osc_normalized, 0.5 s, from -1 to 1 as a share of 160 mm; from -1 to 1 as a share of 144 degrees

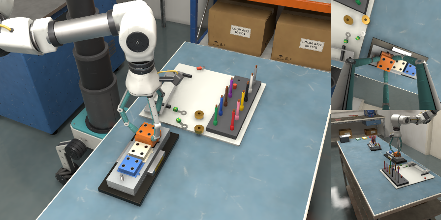R 492 -380 82, 0 0 -100, -11 -99 0, 44, tips 0 -25 198, 25 15 199, -28 16 199. Base. Camera 868 -935 754, -37 64 -67, 89 46 -5

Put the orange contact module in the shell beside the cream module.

[0.002, 0.016, -0.017, -0.005, 0.005, 0.022, 0.66, 0.000, -0.007, 0.002, -0.002, 0.006, 0.006, 0.008, 0.004, 0.000, 0.000, 0.000, 0.000]
